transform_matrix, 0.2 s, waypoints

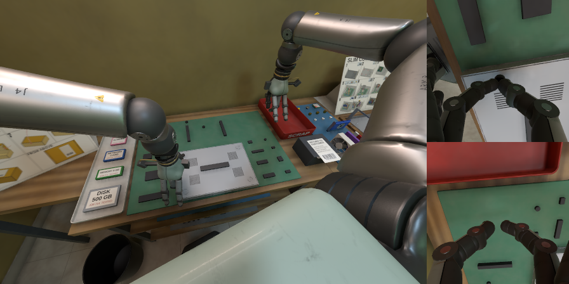R 520 -515 133, 0 0 -100, -97 23 0, 7, tips 0 -13 145, 23 101 131, 0 11 147, -23 101 131. L 379 -15 71, 3 -1 -100, 88 -47 3, 0, tips 0 9 145, 23 -79 145, 0 -6 146, -23 -80 145. Base. Head -25 50. Camera 124 -35 548, 58 -27 -77, -42 -91 0
right matrix: -0.228 -0.974 -0.004 0.520 -0.974 0.228 0.001 -0.515 0.000 0.004 -1.000 0.133; gripper: 0.007; thumb: 0.000 -0.013 0.145; index: 0.023 0.101 0.131; middle: 0.000 0.011 0.147; ring: -0.023 0.101 0.131
left matrix: 0.474 0.880 0.028 0.379 0.881 -0.474 -0.010 -0.015 0.005 0.029 -1.000 0.071; gripper: 0.000; thumb: 0.000 0.009 0.145; index: 0.023 -0.079 0.145; middle: 0.000 -0.006 0.146; ring: -0.023 -0.080 0.145
base: 0.000 0.000 0.000
head: -0.435 0.871

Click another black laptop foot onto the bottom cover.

right matrix: -0.228 -0.974 -0.003 0.521 -0.974 0.228 0.001 -0.515 0.000 0.003 -1.000 0.133; index: 0.023 0.102 0.129; middle: 0.000 0.012 0.147; ring: -0.023 0.103 0.129
left matrix: 0.474 0.880 0.024 0.351 0.881 -0.474 -0.011 -0.020 0.002 0.026 -1.000 0.071; thumb: 0.000 0.002 0.141; middle: 0.000 0.005 0.141; ring: -0.023 -0.079 0.145
base: 0.000 0.000 0.001
head: -0.432 0.871
